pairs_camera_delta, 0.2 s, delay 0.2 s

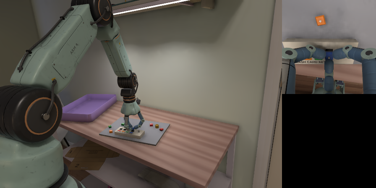R -43 177 935, 8 95 29, 57 19 -80, 13, tips 0 -15 133, 13 8 133, -11 6 132. Base. Camera 476, -7 -95 -29

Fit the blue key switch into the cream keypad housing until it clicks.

position x=+1 y=+8 z=+2 grip=-13 thumb thumb_x=+0 thumb_y=+4 thumb_z=-2 index index_x=-5 index_y=-3 index_z=-3 middle middle_x=+2 middle_y=-1 middle_z=-1
